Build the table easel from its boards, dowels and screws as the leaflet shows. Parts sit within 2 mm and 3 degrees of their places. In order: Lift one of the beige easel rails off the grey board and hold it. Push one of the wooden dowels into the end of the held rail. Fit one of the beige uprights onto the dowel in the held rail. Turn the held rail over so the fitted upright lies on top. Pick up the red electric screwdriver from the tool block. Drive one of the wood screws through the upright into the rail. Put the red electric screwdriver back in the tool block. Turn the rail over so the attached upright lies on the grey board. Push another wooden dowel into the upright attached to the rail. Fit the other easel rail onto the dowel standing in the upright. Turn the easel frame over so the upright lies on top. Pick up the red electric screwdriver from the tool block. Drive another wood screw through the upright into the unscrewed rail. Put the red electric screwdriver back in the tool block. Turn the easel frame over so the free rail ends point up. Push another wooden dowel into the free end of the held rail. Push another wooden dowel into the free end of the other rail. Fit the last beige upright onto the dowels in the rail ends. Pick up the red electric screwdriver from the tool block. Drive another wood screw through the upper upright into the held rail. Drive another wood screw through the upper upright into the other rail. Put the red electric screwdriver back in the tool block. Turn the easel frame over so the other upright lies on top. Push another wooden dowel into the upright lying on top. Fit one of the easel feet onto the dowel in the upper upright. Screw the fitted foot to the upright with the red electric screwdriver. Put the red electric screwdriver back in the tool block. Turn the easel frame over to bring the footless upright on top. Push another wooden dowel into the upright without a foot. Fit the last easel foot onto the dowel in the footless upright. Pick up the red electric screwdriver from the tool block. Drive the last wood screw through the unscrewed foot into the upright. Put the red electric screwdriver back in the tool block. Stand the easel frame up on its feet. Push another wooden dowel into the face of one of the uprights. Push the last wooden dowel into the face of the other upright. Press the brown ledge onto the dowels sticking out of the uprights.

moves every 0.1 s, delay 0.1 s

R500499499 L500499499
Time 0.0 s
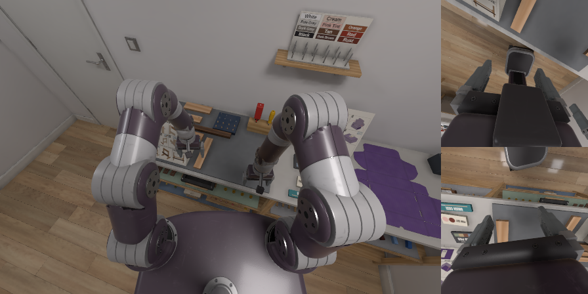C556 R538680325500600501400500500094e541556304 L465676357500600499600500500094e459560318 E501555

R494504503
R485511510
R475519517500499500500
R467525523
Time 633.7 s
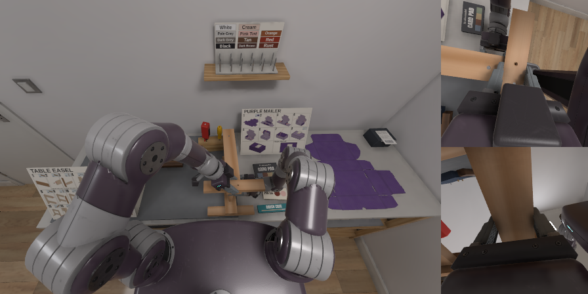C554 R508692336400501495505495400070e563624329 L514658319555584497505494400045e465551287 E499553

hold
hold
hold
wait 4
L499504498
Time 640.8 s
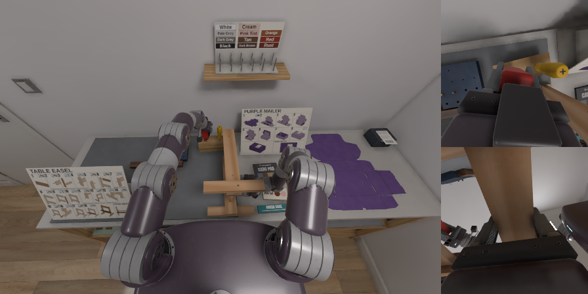C554 R508692335400500495505495400070e564624328 L478690422513588546596501472046e462603336 E499553

L499475498
L499462499
L499458498
L499461498
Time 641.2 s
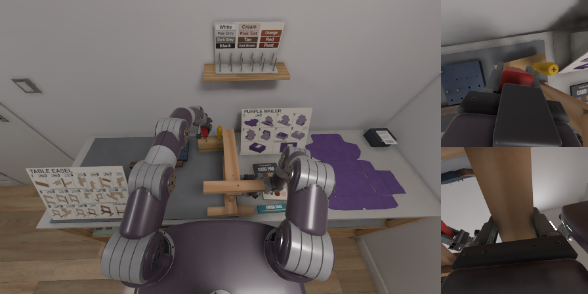C554 R508692335400500495505495400070e564624327 L478679422513588546596501472046e462592334 E499553

L499471499
L499481500
L499490499
hold
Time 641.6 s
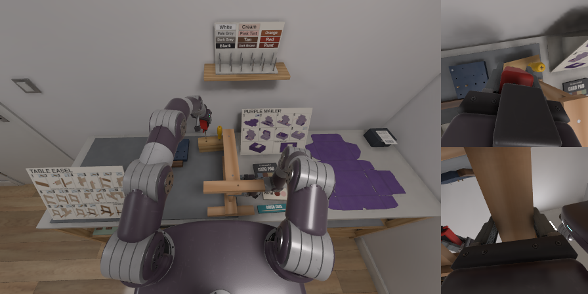C554 R508692335400500495505495400070e564624327 L478669422513588545596501472046e461587333 E499553

hold
hold
L494489498501499500500
L486481499501497500500
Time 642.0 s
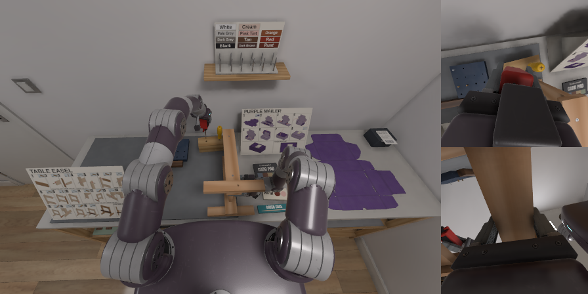C554 R507692334400500495505495400070e563624327 L477667422513588546596501472046e461585332 E499553

L470488500501493499500
L455499502502490499500
L448505502503488500500
L447504502503488500500
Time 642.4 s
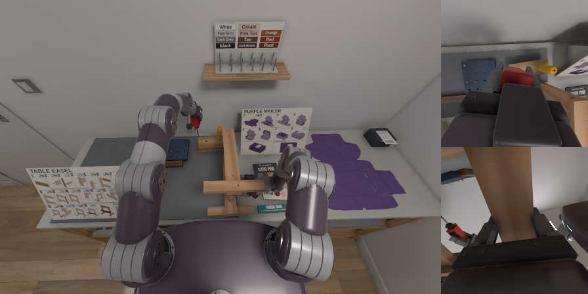C554 R508692335400500495505495400070e564624327 L460665423507586550599500486046e454583332 E499553

L447505501502488500500
L448504501502488500500
L448504502503489500500
L448504502503489500500
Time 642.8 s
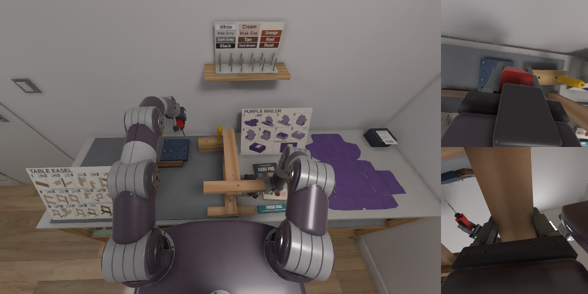C554 R508692335400500495505495400070e564624327 L437668424498585553600500503046e444585332 E499553

L448504501503488500500
L449504501503488500500
L454508501502489500500
L461511501502491500500
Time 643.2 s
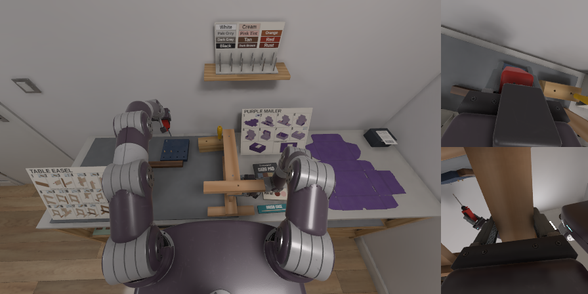C554 R508692335400500495505495400070e564624327 L415672425489583555598499521046e434591332 E499553

L478513500501495501500
L494513499
L501509499
L502504499
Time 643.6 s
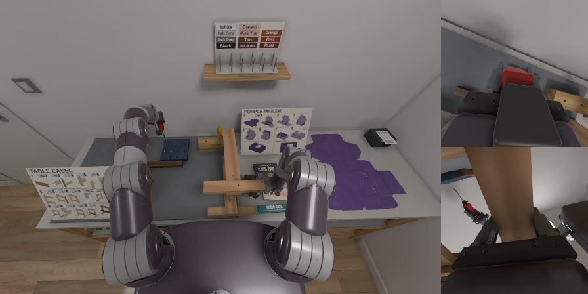C554 R508692334400500495505495400070e564624327 L409678425486582555597499525046e432598333 E499553

L501499499
hold
hold
hold
hold
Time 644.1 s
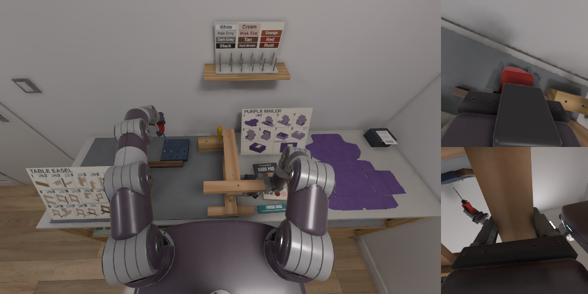C554 R508692335400500495505495400070e564624327 L409678426486582555597499525046e432598333 E499553

L501498498
hold
hold
hold
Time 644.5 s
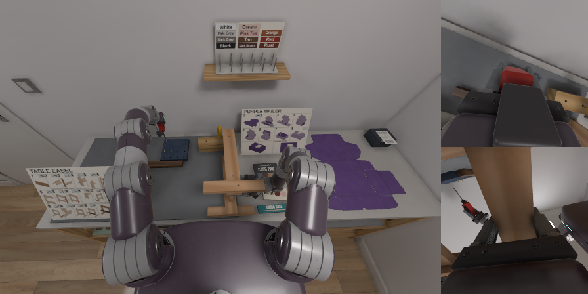C554 R508692335400500495505495400070e564624327 L409678425486582555597499525046e432598333 E499553

hold
hold
hold
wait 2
L500500499
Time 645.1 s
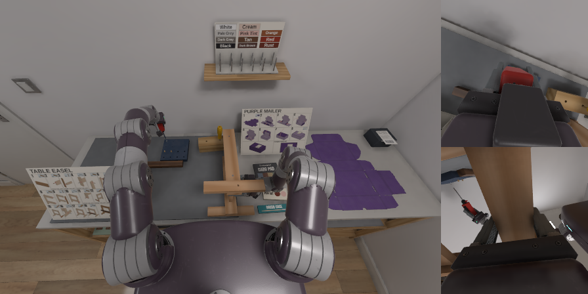C554 R508692335400500495505495400070e564624327 L409678425486582555597499525046e432598333 E499553

L501503499
L501504499
L500503499
L500501499
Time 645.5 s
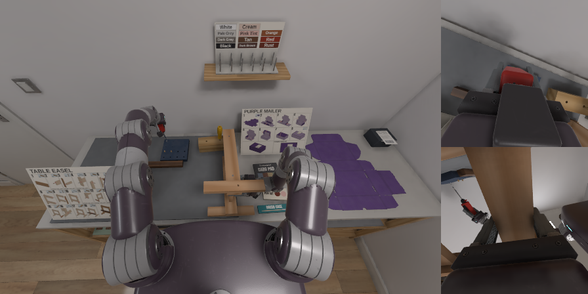C554 R508692335400500495505495400070e564624327 L409680426486582555597499525046e432600334 E499553

hold
hold
hold
L500499498
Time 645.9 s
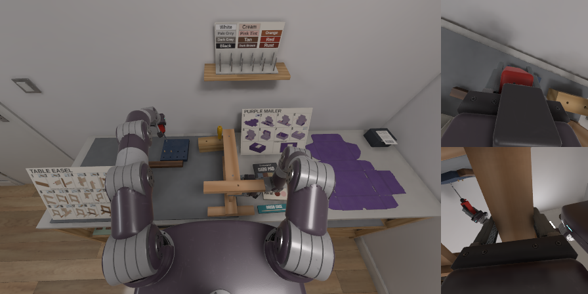C554 R508692335400500495505495400070e564624327 L409681426486582555597499525046e432600334 E499553

L500500498500500501500
L500501498
hold
L500500499
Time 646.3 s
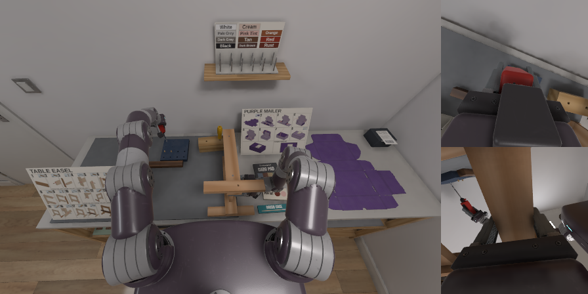C554 R508692335400500495505495400070e564624327 L409682426486582555597500525046e432601334 E499553

L500500499
L500500498
hold
L500499498
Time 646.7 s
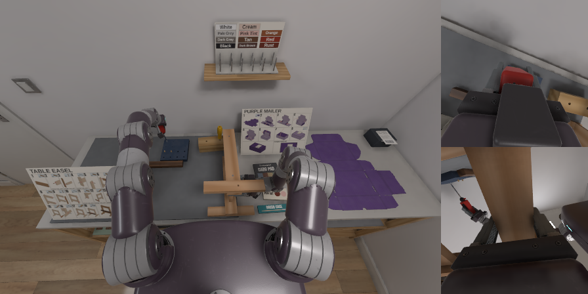C554 R508692335400500495505495400070e564624327 L409683426486582555597500525046e432601334 E499553

L500500499
R500499499 L500498498
hold
L500498499
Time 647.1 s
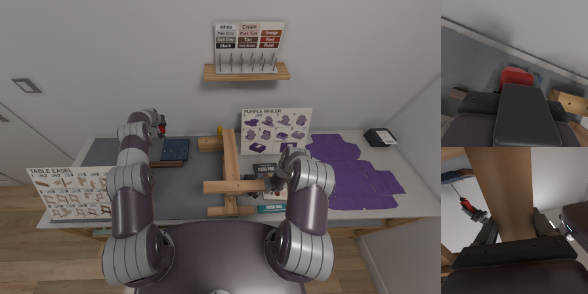C554 R508692335400500495505495400070e564624327 L409683426486582555597500525046e432601334 E499553

hold
hold
hold
hold
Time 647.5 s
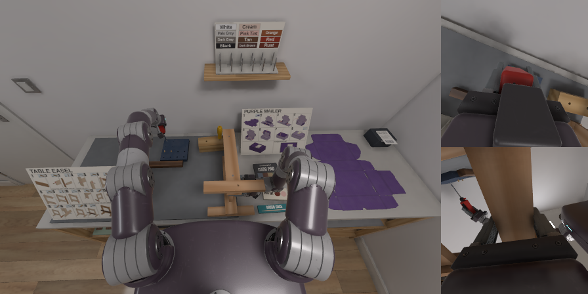C554 R508692335400500495505495400070e564624327 L409683426486582555597500525046e432601334 E499553

hold
L499499498
L499500498
L500500497
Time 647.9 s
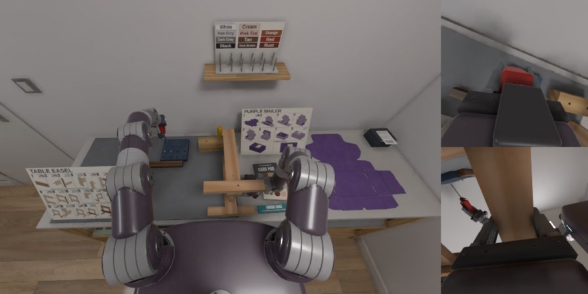C554 R508692335400500495505495400070e564624327 L409683426486582555597500525046e432601334 E499553

L501500497
L502501498
L502501499
L502501500
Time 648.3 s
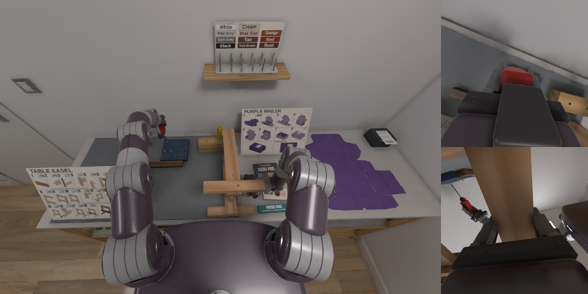C554 R508692335400500495505495400070e564624328 L409683426485582555597501525046e432601334 E499553

L501501501
L499500501
L498500500
L498500499
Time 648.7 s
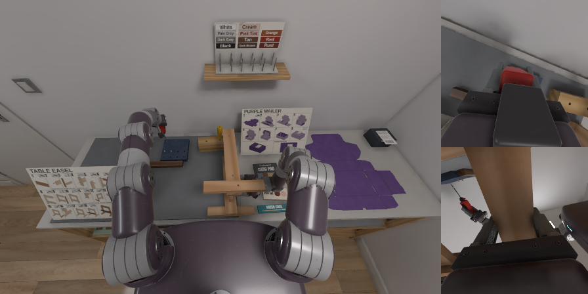C554 R508692335400500495505495400070e564624328 L409683426486583554597501525046e432603334 E499553

L498499498
hold
L500499497
hold
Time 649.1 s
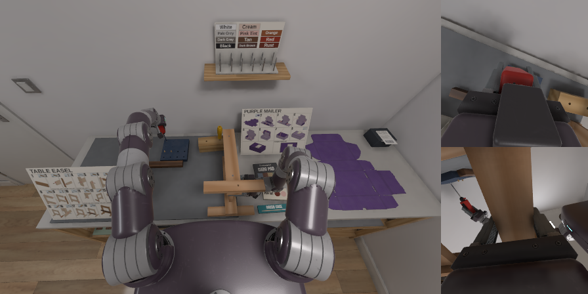C554 R508692335400500495505495400070e564624328 L409683426486582555597500525046e432602334 E499553

L501501498
L501501499
hold
hold
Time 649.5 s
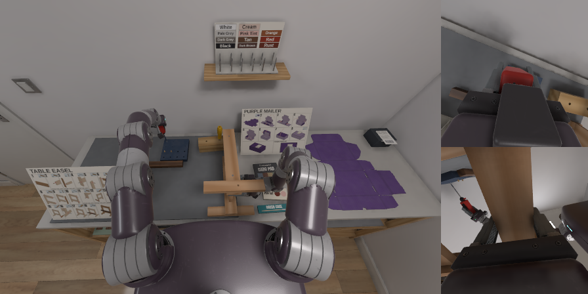C554 R508692335400500495505495400070e564624328 L409683426485582555597500525046e432602334 E499553

hold
hold
L500500499
L498500499
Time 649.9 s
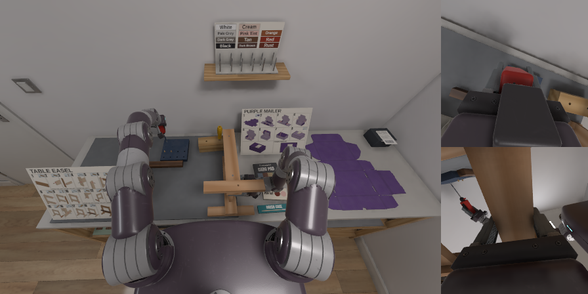C554 R508692335400500495505495400070e564624328 L409683426486582555597500525046e432602334 E499553

L498500498
L500500496
L501500496
L503500497
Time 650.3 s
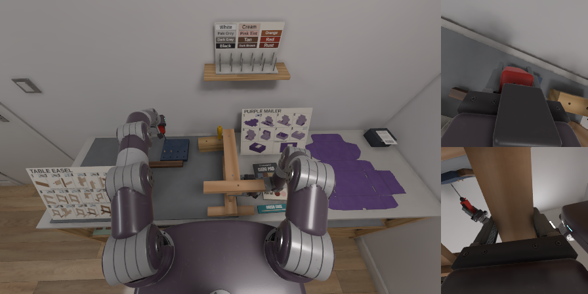C554 R508692335400500495505495400070e564624328 L409683425486582556597500525046e432601334 E499553

L503500499
L502500501
L501500502
L500500502
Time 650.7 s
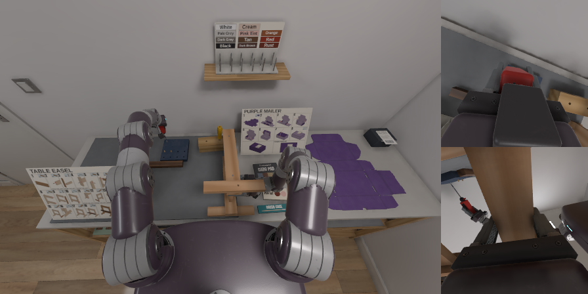C554 R508692335400500495505495400070e564624328 L410683426485582555597501525046e433602334 E499553

L498499501
L496499500
L496499499
L497499497
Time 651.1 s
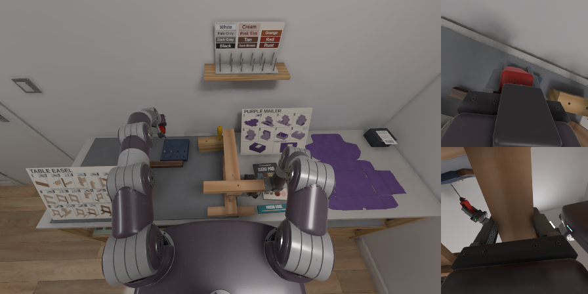C554 R508692335400500495505495400070e564624328 L409683426486583554597500525046e432603334 E499553

L499499497
L501499497
hold
L501499499
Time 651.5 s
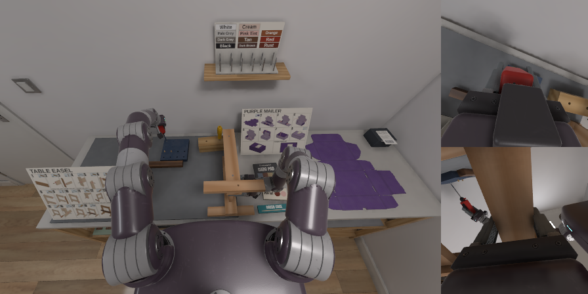C554 R508692335400500495505495400070e564624327 L409683426486582556597500525046e432601334 E499553

hold
hold
L500499499
hold
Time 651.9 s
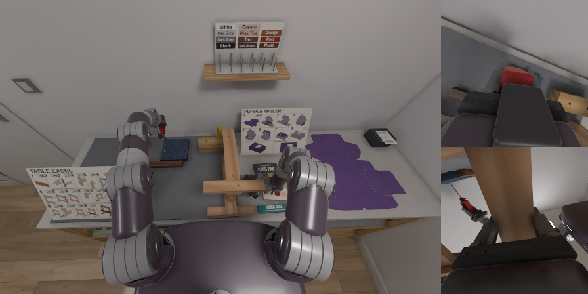C554 R508692335400500495505495400070e564624327 L409683426486582555597500525046e432602334 E499553

hold
L500498499
L500496499
L500492499
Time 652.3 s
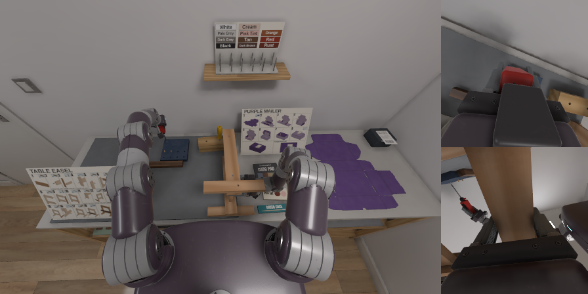C554 R508692335400500495505495400070e564624327 L409683426486582555597500525046e432602334 E499553

L500487499
L500485498
L501485498
L501488498
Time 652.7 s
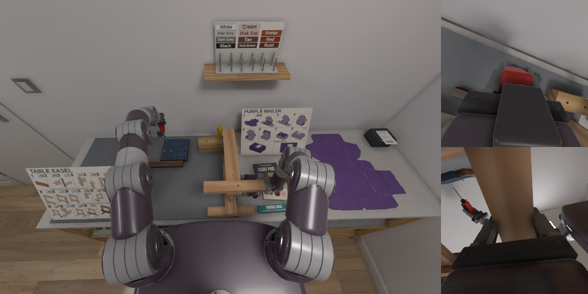C554 R508692334400500495505495400070e564624327 L409678426486582555597500525046e432597333 E499553

L500490499
L500493499
hold
hold
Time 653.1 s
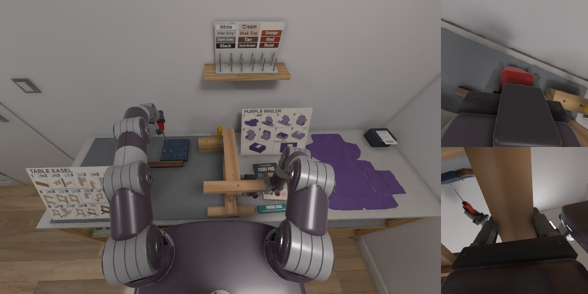C554 R508692334400500495505495400070e564624327 L409676426486582555597500525046e432596333 E499553

hold
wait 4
L500499498
L500502498
L500504498
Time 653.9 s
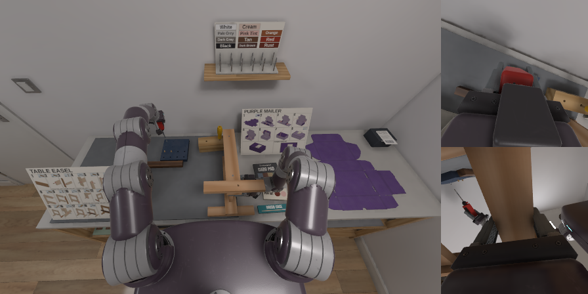C554 R508692334400500495505495400070e564624327 L409676426486582555597500525046e432597333 E499553

L500505499
L500505499
L501506498
L501505498
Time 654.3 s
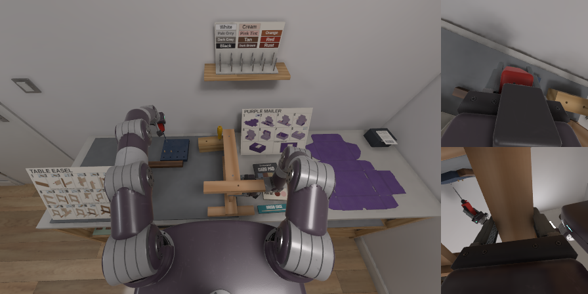C554 R508692334400500495505495400070e564624327 L409680426486582555597500525046e432599333 E499553

L500502498
L500500498
hold
hold
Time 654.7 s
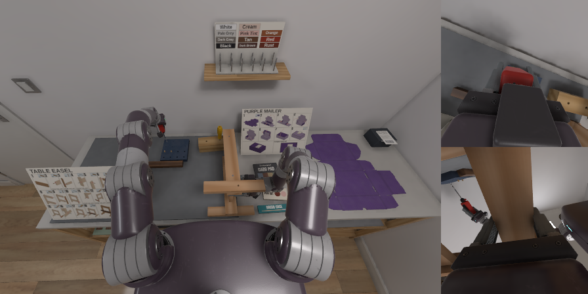C554 R508692334400500495505495400070e564624327 L409681426486582555597500525046e432600334 E499553

hold
L500498499
L500499499
L501500499
hold
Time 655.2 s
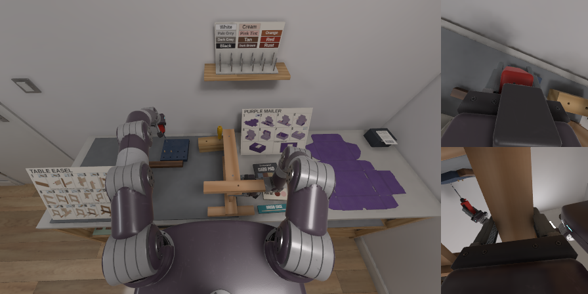C554 R508692334400500495505495400070e564624327 L409682426486582555597500525046e432601334 E499553

L501499498
L500500498
L500500498
L500500498
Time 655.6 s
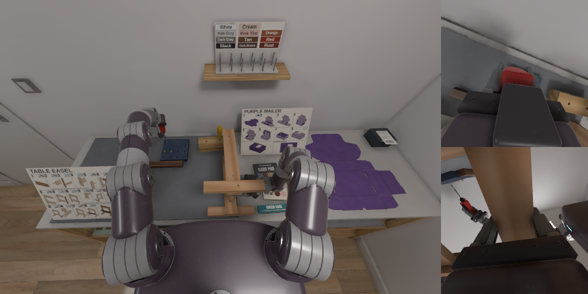C554 R508692334400500495505495400070e564624327 L409683426486582555597500525046e432602334 E499553

hold
L500500498
L500500499
L500498498500500500500
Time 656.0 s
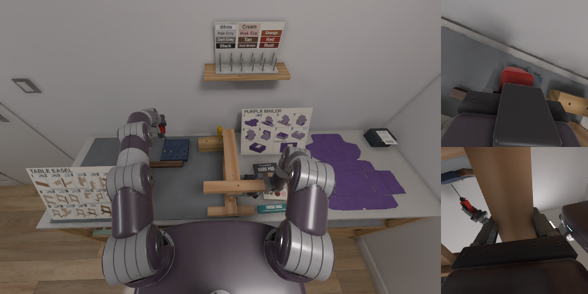C554 R508692335400500495505495400070e564624327 L409683426486582555597500525046e432602334 E499553

hold
L500498499
hold
hold
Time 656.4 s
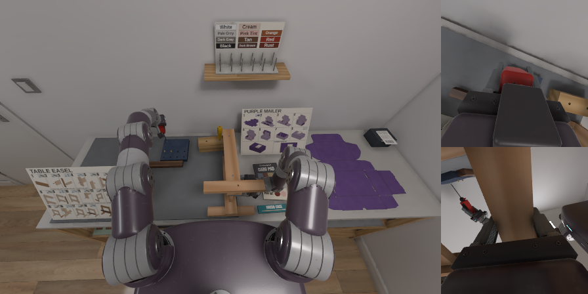C554 R508692335400500495505495400070e564624327 L409683426486583555597500525046e432602334 E499553

hold
hold
hold
L499499498
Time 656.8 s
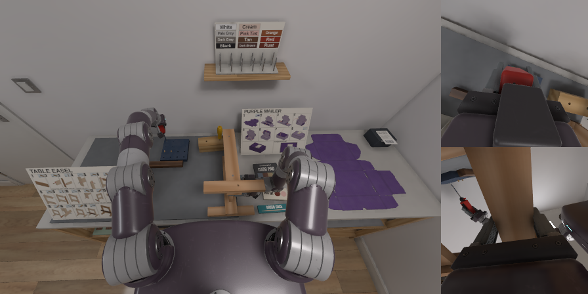C554 R508692335400500495505495400070e564624327 L409683426486583555597500525046e432602334 E499553

L499500498
L500500497
L501500497
L502500498500500500500
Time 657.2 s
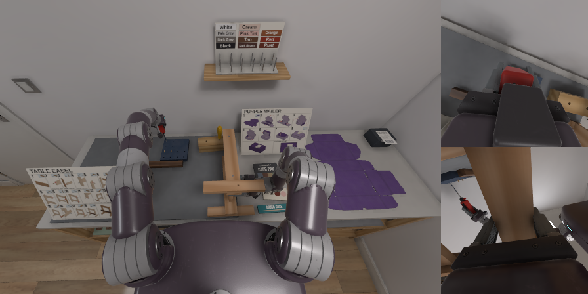C554 R508692335400500495505495400070e564624328 L409683426486582555597500525046e432602334 E499553

L502500499
L502500500
L501500501
L500500501
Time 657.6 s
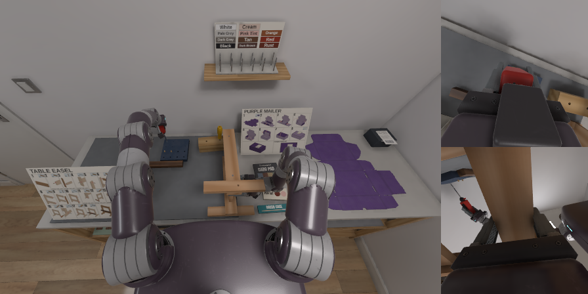C554 R508692335400500495505495400070e564624328 L409683426486582555597501525046e432602334 E499553

L499500500
L498500500
L498500499
L498499498
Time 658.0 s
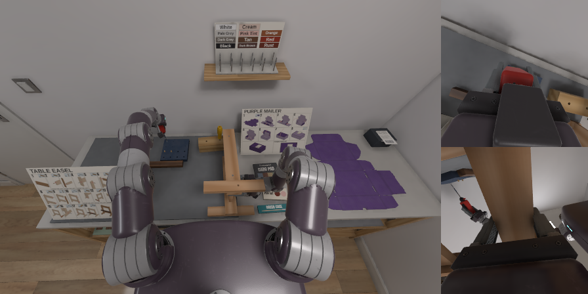C554 R508692335400500495505495400070e564624328 L409683426486583554597500525046e432603334 E499553

L499499497
L500499498
L501499498
L501499499
